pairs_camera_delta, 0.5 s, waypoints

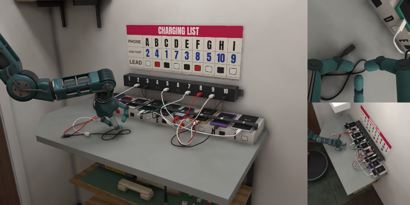R -135 94 1154, 42 70 58, 87 -13 -47, 25, tips 0 -20 136, 18 10 136, -18 10 137. Base. Camera 491, -3 -94 -33

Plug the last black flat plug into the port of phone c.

position x=-11 y=+6 z=+36 rotation rx=-5.8 ry=-3.5 rz=+5.9 grip=-3 thumb thumb_x=+0 thumb_y=+1 thumb_z=+1 index index_x=-2 index_y=-1 index_z=+1 middle middle_x=+1 middle_y=-1 middle_z=+0 | base forward=+0 left=+0 turn_left=+0.0
